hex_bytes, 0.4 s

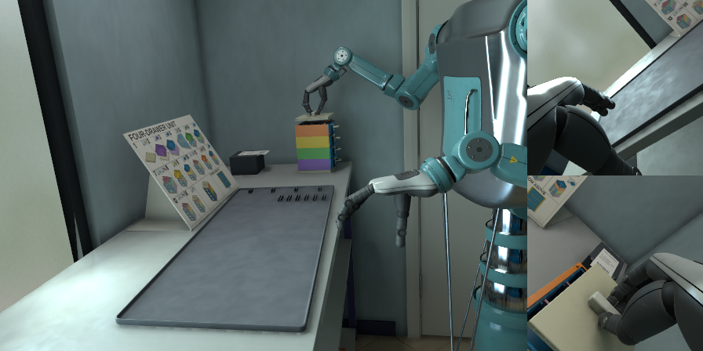R 180 165 1625, -5 100 1, -97 -5 25, 8, tips 17 37 122, 19 61 125, 4 60 123. L 170 302 741, -42 91 1, 91 42 -3, 96, tips 15 12 123, 21 -106 124, 4 -106 125. Base. Camera 1184, -2 23 97, 100 9 0

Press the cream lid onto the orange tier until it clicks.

8E37F4827800800800FFF800800800800800800800800800800800800800800800000800800800800800800800800800800800800
